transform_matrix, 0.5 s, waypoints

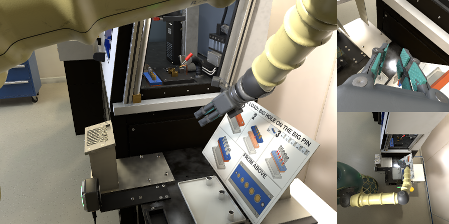R 772 55 258, -10 73 -68, 99 15 1, 32. Camera 205 -518 630, 53 74 -41, 81 -59 0
matrix: -0.103 0.989 -0.104 0.772 0.671 0.146 0.727 0.055 0.734 0.005 -0.679 0.258; gripper: 0.032

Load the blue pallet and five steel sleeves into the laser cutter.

matrix: -0.131 0.985 -0.115 0.722 0.730 0.175 0.661 -0.097 0.671 0.003 -0.741 0.139
